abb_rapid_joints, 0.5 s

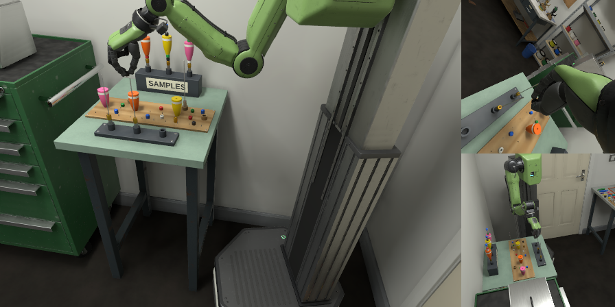R joints 13 6 115 -90 -10, 524 -208 203, 3 -21 -98, 99 12 0, 6, tips 16 36 124, 24 57 126, 6 57 125, -10 41 60. Torso joints 852. Base. Camera 360 676 548, -14 -80 -59, -99 13 7
MoveAbsJ [13.1,5.9,115.0,-89.7,-10.5], vmax, fine, tool0;
g_MoveTo 5.8;
Set_thumb [15.6,36.3,124.2];
Set_index [24.1,57.1,125.5];
Set_middle [6.5,57.1,124.6];
Set_ring [-10.1,41.3,60.3];
Set_torso [852.5];
Set_base [0.0,0.0,0.0];

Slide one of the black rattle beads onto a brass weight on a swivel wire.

MoveAbsJ [13.5,4.5,117.8,-93.1,-12.2], vmax, fine, tool0;
g_MoveTo 0.0;
Set_thumb [16.6,40.6,123.1];
Set_index [22.9,54.4,125.0];
Set_middle [6.4,56.2,124.4];
Set_ring [-10.1,41.3,60.2];
